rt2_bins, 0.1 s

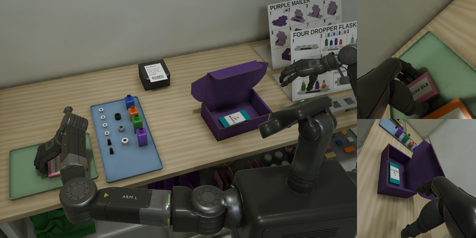R 567 -237 973, 21 13 -97, 23 96 17, 92, tips 15 -8 124, 21 97 127, 4 101 125, -12 101 121, -28 101 104. L 434 697 820, -1 3 -100, 12 -99 -3, 53, tips 15 -7 124, 21 -74 126, 4 -76 125, -12 -76 122, -27 -72 109. Base. Camera -340 371 1838, 67 -11 -73, -15 -99 2

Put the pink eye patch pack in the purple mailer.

0 128 128 128 128 128 128 11 128 128 128 128 128 128 128 128 128 128 128 128 128 128 128 128 128 133 128 128 128 164 129 116 124 128 134 126 128 131 127 128 129 128 128 128 128 128 128 128
